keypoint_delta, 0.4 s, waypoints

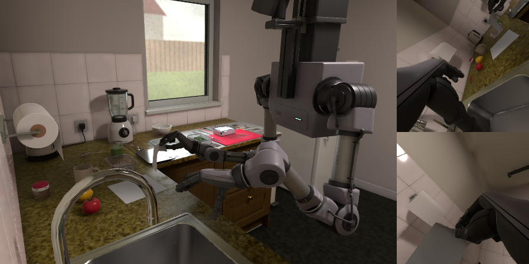R -159 369 1102, -94 21 -28, -20 -98 -6, 0, tips 15 39 125, 21 51 126, 5 49 126, -11 40 62, -27 38 57. L 2 386 654, -52 85 -4, 72 42 -55, 96, tips 15 12 123, 26 -105 124, 5 -106 125, -16 -106 122, -40 -102 103. Base. Camera 570, 0 27 96, 100 0 0

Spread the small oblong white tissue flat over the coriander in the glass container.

R500500500501501500501501500t500506498i500496499m500498499r500500501l500500500 L501500500499500501499500500t500500500i500500500m500500500 B562494366
